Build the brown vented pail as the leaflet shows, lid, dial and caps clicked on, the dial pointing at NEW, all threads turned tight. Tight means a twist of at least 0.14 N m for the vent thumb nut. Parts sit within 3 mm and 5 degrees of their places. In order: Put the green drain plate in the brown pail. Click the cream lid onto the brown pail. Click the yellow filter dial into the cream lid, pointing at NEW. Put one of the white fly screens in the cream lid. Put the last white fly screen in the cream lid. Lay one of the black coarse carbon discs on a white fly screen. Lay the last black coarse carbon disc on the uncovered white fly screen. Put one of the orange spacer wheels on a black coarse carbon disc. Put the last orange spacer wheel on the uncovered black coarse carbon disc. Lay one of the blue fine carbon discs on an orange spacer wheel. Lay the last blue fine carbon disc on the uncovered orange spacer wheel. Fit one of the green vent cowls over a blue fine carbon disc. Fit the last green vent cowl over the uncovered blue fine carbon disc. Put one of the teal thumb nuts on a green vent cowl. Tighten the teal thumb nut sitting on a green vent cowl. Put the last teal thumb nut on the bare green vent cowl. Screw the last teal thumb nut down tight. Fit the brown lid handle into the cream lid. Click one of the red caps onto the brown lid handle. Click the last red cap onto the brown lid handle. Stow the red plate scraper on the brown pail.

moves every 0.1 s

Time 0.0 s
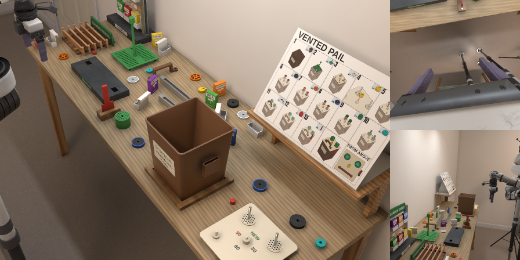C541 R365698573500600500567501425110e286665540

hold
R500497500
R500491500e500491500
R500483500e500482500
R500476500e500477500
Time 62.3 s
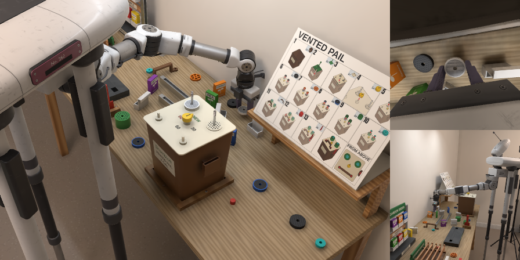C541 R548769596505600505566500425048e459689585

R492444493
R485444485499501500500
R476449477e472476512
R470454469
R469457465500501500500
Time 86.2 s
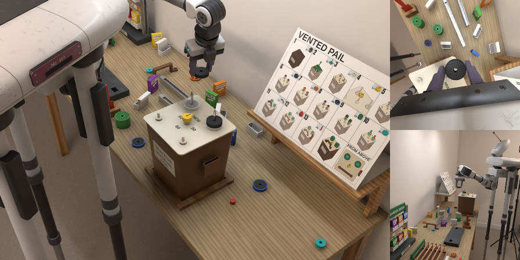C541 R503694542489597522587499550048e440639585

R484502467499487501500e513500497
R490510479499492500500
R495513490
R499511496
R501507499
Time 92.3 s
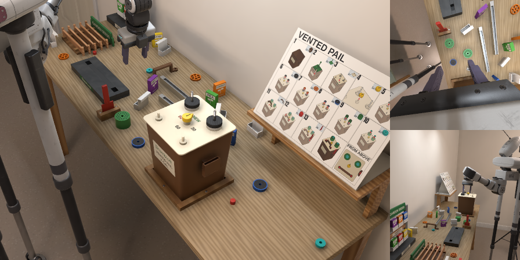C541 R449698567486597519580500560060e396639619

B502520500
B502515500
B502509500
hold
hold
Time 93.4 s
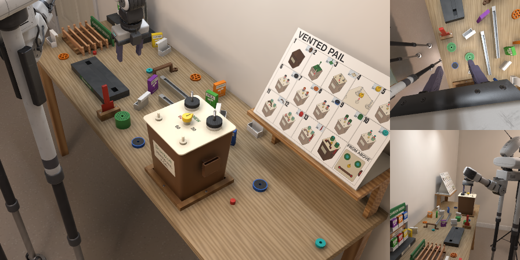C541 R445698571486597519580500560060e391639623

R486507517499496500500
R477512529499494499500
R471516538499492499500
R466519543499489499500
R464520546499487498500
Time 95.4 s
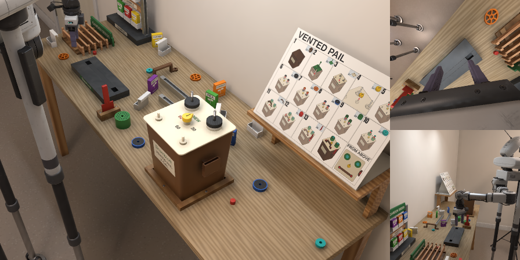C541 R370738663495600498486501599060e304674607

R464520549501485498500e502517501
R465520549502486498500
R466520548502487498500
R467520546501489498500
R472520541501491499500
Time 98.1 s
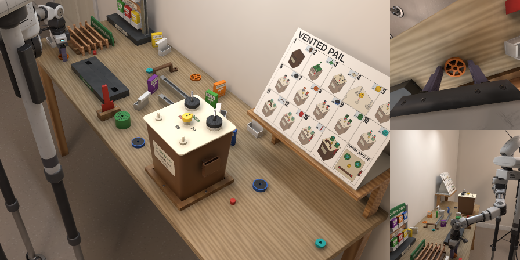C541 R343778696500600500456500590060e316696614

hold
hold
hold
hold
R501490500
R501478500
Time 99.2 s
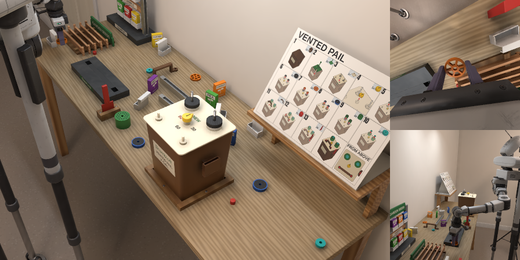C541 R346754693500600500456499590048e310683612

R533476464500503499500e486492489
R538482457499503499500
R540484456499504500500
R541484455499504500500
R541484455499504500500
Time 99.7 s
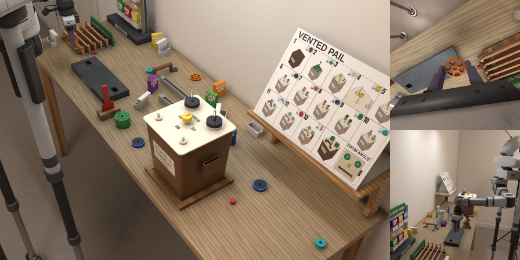C541 R367743671500600501462499593048e304679607

R540484455499504500500
R541485455500505499500e504497504
R541485455500505499500
R541484455499505500500
R541484455499505500500
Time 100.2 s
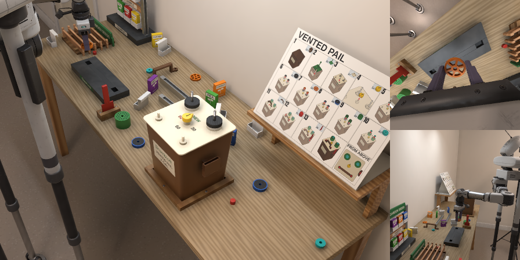C541 R389735647500600501470499596048e307675610

R541484456499505499500
R540484456499505500500
R540484455499505500500e530495521
R541484455500505500500
R540484456500505499500
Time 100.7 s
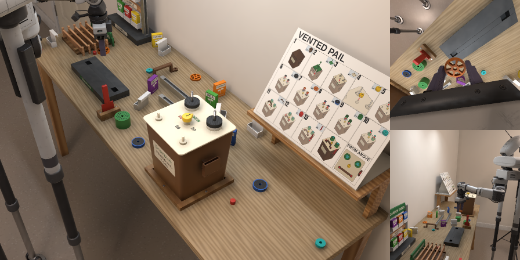C541 R411726624500600501479499598048e322671621

R540484455499506500500
R540484455499506500500
R540484456500505500500
R540484456500505499500
R540484455499506499500
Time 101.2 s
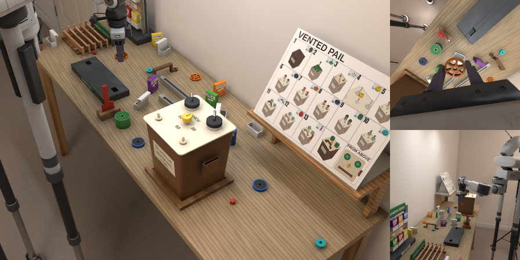C541 R433717600500600501489499599048e350663631

R540484455499506500500e563491506
R540484456500505500500
R541484456500505500500
R540484456499505500500
R540485455499505499500
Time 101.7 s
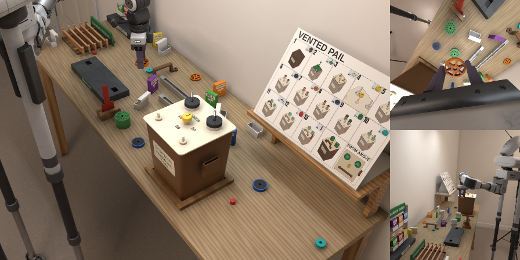C541 R456709576500600500500500600048e385656630

R540484456500504499500
R540484456500504500500
R540484456500505500500
R540485455500504499500e552493468
R540484455500504499500
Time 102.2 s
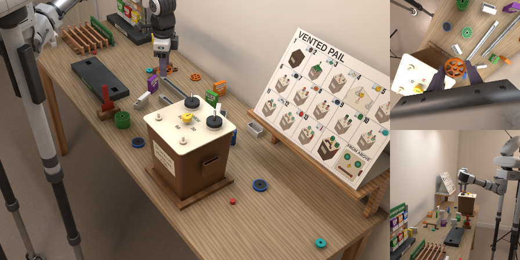C541 R478700553500600500508500600048e416649616

R539485457499504499500
R537487460499503499500
R533491464500502500500
R524500474500502500500
R515509484
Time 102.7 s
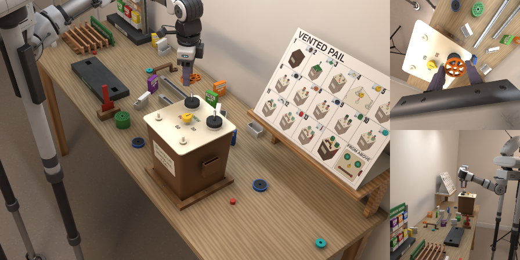C541 R496695533500600500513500599048e436647597

R507512494
R502511499500500499500
R500507500
R500504500
hold
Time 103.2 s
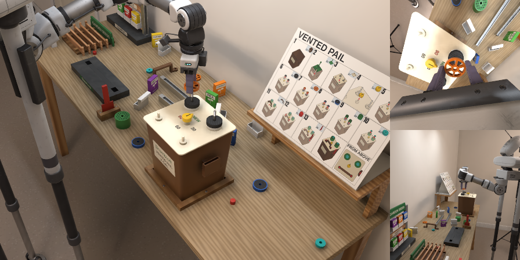C541 R498699531501600500513500599048e437649596

R500501501
hold
hold
hold
R500504501
R501507502
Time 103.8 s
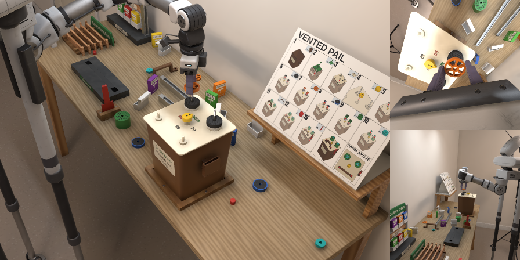C541 R498701532501600500513500599048e437649596

R501509501
R501510500
R500512500
R500514500
R500518500
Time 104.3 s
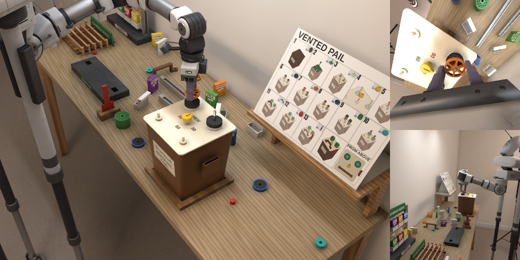C541 R499707532501600500513500599048e438652597

R500519500
R500514500
R500507500
R500503500
hold
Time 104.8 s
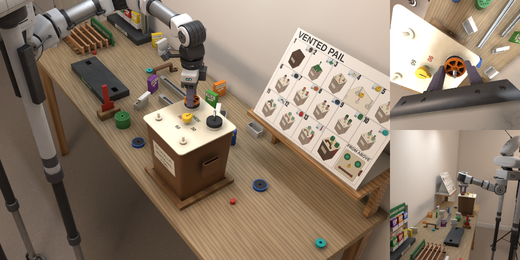C541 R499712532501600500513500599048e438655598

hold
R500500500500500500512
hold
hold
hold
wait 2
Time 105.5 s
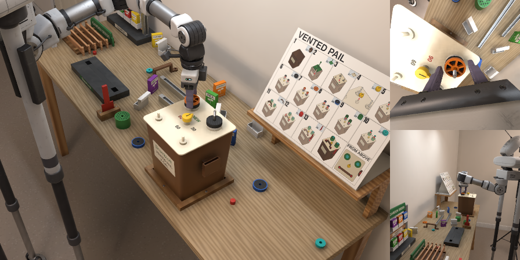C541 R499712532501600500513500599060e438655598

R500498500
R500490500
R500480500
R500473503500501500500
R500471508500503500500
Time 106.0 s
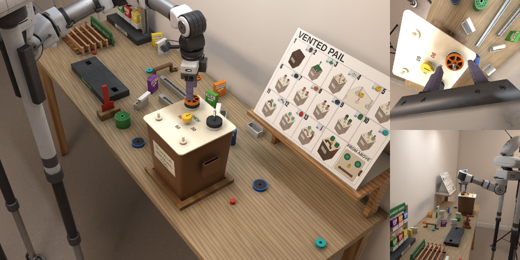C541 R499703533501600500515500599060e437651597

R500476518500506500500
R501484528500510501500
R501494543500515501500
R501501554500521501500
R501510559501526501500
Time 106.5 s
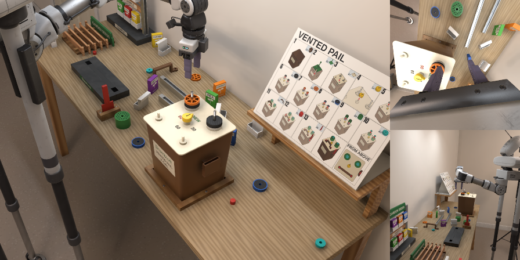C541 R498698554499600500541500591060e429650606

R501517558501529500500
R501523556501530500500
R501527556501531501500
R501529555501532501500
R501529554501533500500
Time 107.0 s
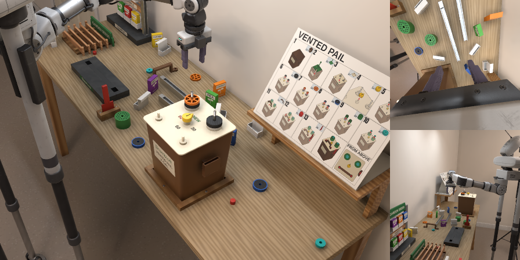C541 R498712584499600502584500554060e418660617

R501528554501533500500
R502528554501533500500
R502528554502534500500
R501528554502534500500
R501528554502533500500
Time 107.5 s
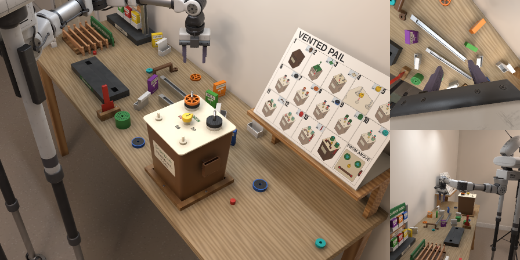C541 R498727613500600504600500495060e411668623

R502529554501532499500
R502529555501531499500
R502528554501530499500
R502528554502528499500
R502528553502526499500
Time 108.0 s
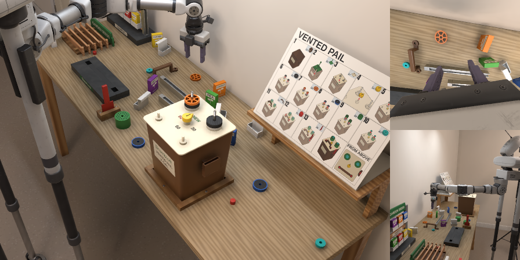C541 R498743643503600505583500444060e409677624

R502528550501523499500
R502527545501519499500
R501526531501512499500
R501523517501507500500
R502518507
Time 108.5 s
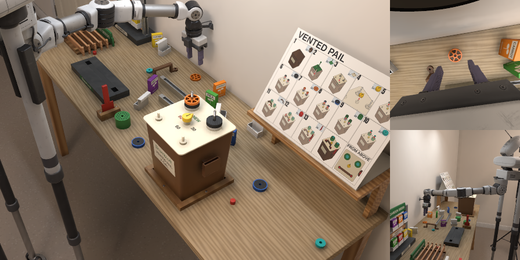C541 R498757660505600504566500425060e415684620

R502511502
R501507499
R500504499
hold
hold
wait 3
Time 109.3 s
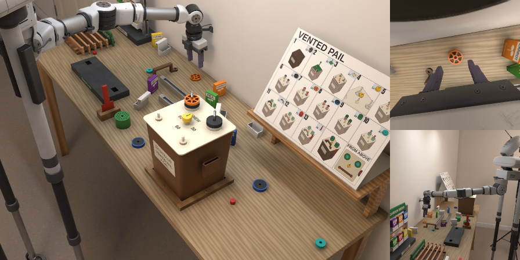C541 R499759660505600505566500425060e416686619

R501511501
R502524501500500499500
R501535500
R501538500
R501531500
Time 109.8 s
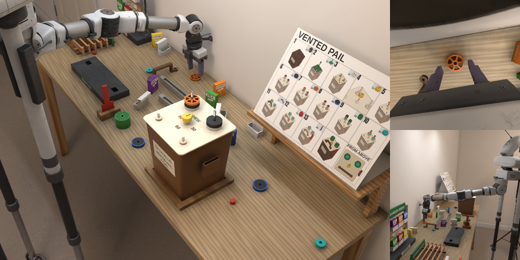C541 R499773661506600504566499425060e420693615

R500521500
R499510500
hold
hold
R500501500500500500486
hold
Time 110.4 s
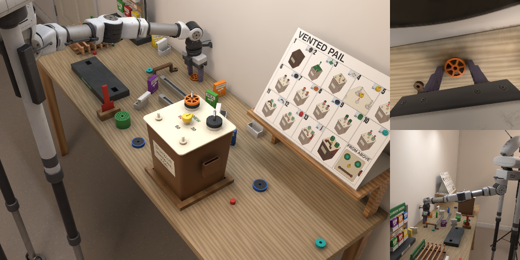C541 R499778661506600505566500425060e422696612

hold
hold
R501500500
hold
hold
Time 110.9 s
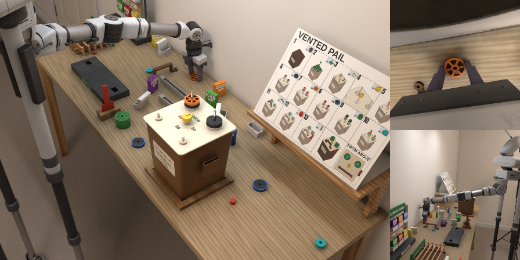C541 R499778661506600505566500425048e422696612

hold
R500491500
R500479500
R500463500
R500453498
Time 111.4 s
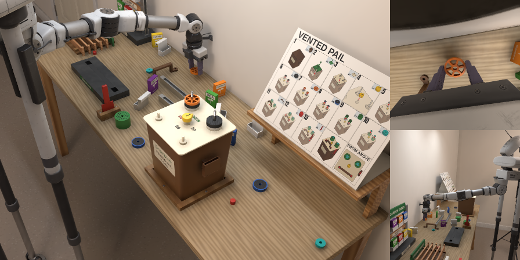C541 R499767661506600505566500425048e419691616

R501449490
R502452480500499500500
R503459466e486481512
R504466454499498501500e489487507
R505471447e493485504
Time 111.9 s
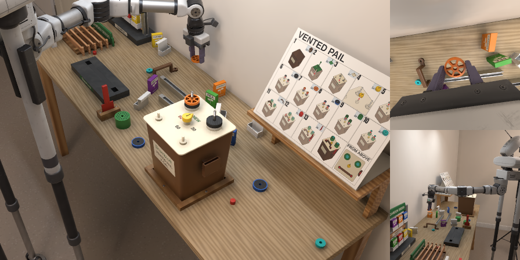C541 R501744644506600505567500426048e411680623

R506472445499498500500e498484502
R505474444e500486500
R505472445500498500500e505487498
R505473444500498501500
R506473444499498500500
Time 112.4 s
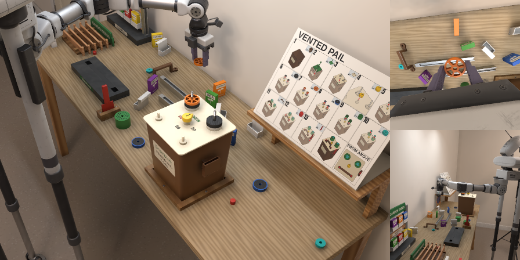C541 R504729614505600506570500428048e412672622

R506473445499498500500
R505473445499497501500
R505472445
R505473445500498500500
R505472445500497500500
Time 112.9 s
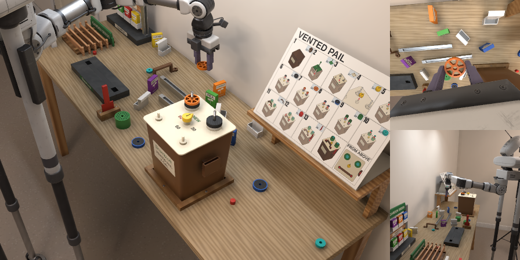C541 R508714585505600506573500432048e421663616

R505473445
R505473445499498500500
R505473445499497500500
R505475444
R505477443500498500500
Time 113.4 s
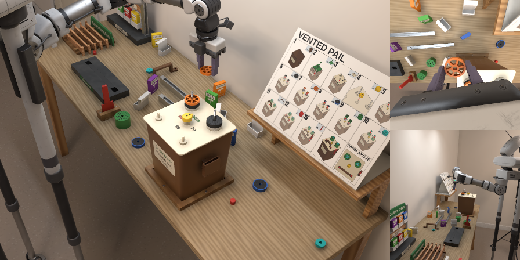C541 R511700554505600505576500435048e434655603

R506482442500498500500
R506487441500498500500
R505491440500498500500
R505492440500498500500
R505494444500498500500
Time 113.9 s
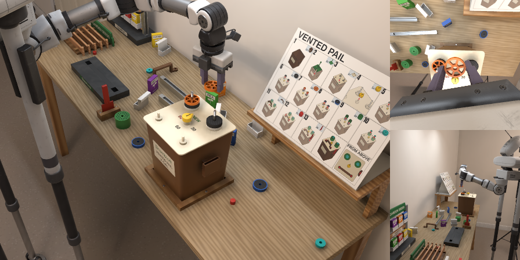C541 R515694522504600506579500438048e447650581

R505498451
R503506465
R502512479
R501513491
R501511497
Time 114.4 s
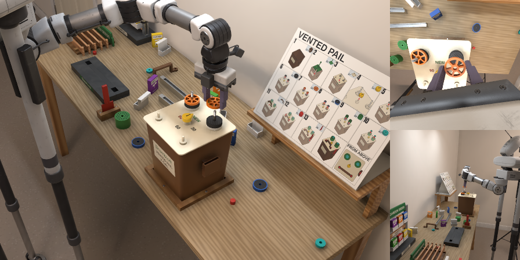C541 R516698509504600506579500439048e452652569

R500507499
R500504500
R500502501499499500500
hold
R500500500500500500500
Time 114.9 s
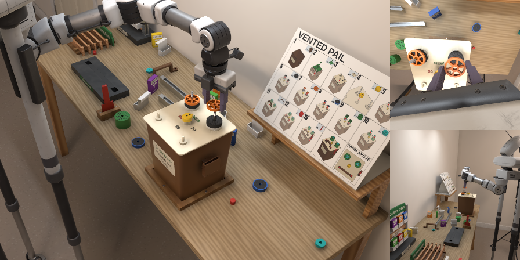C541 R516700509504600505580500439048e452653569

hold
hold
hold
R500503500
R501506499
R501509499
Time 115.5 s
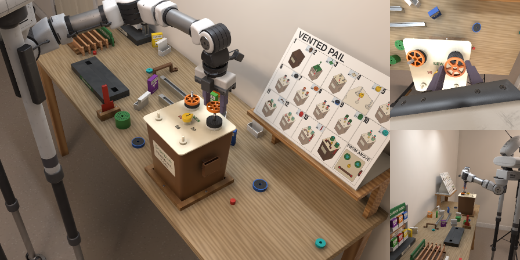C541 R517701509504600505579500439048e452653569

R501510500
R500512500
R500514500
R500517500
R500519501
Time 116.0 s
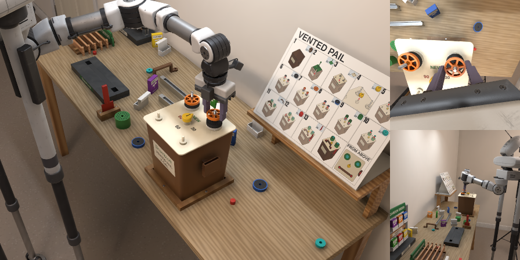C541 R517709509504600505579500439048e453657570

R500515500
R500507500
R500502500
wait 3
R500500500500500500512
hold
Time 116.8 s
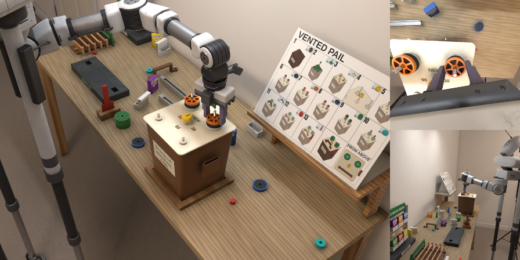C541 R517712509504600505579500439048e453659570

hold
hold
hold
hold
R500494500
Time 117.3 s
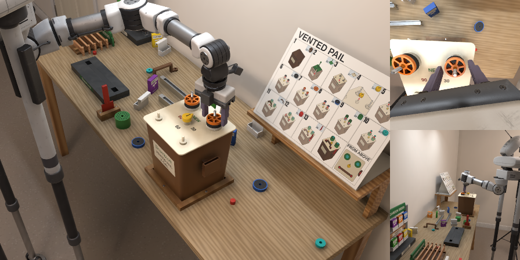C541 R517712509504600505579500439060e453659570

R500485500
R498476501
R496470502
R489472507
R480479513
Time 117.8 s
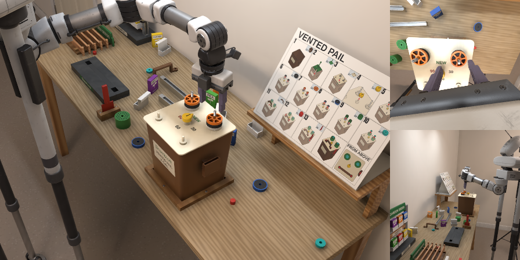C541 R513699511504600505579500439060e451652572

R469488521499499501500e486497534
R458495528
R451500532499499501500
R448501533499499501500
R447501534499498502500
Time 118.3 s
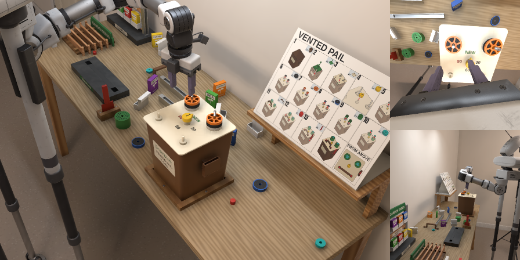C541 R489697526504600504580499441060e439651594

R447502534499498502500
R450507533499498502500
R454513530499499502500
R461525524499499502500
R470541518499499502500
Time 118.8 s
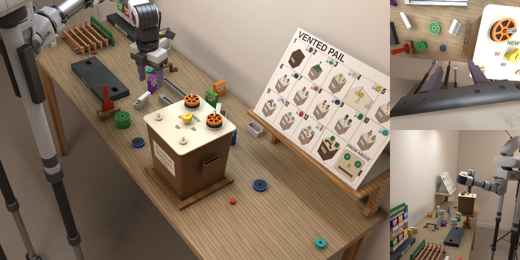C541 R465705541502600502582500443060e420655615

R477553515
R480557513499499501500e482533516
R481558512e483535513
R482558511
R483557511500499501500
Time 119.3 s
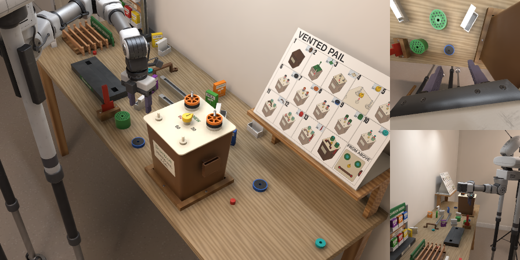C541 R454736547501600501583500444060e410672623

R483557510
R487550508
R492538505499500500500
R496525502
R499516501
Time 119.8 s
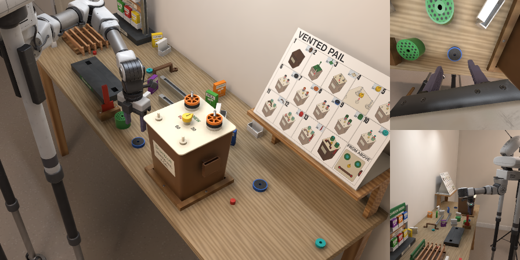C541 R449758550500600500583500444060e404683626

R500509501
R500505500
hold
R501501500
hold
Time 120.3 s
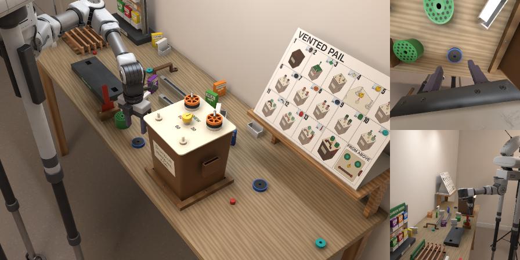C541 R449760550500600500583500444060e404684625

hold
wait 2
R500511501
R501524503e498513499
R501534502e499519497
R501537502e499521496
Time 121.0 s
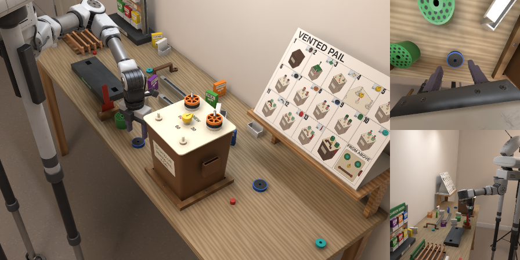C541 R450769551500600500583500445060e404689625

R500531500500500499500
R500520500
R500509500
R500503500
hold
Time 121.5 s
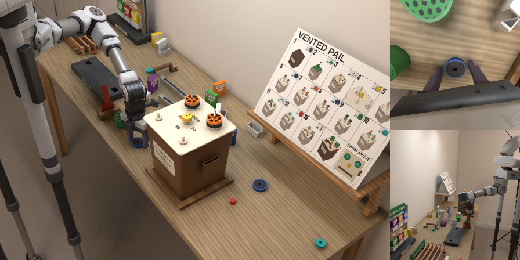C541 R450778551500600500583500445060e404694624

hold
R500500500500500500486
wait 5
R500500500500500500497
hold
hold
R500490500
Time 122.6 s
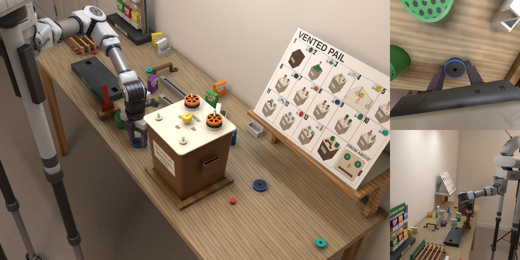C541 R450778551500600500583500445048e404694624

R500477500
R500463500
R500451500
R500443500e498472505
R500439500e498473503
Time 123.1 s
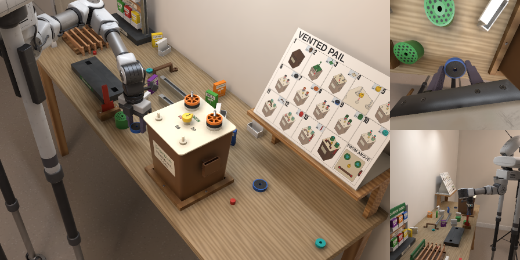C541 R450757551501600500583499444048e403683626

R501437501
R501437500
R500437500
R500437500
R500437500
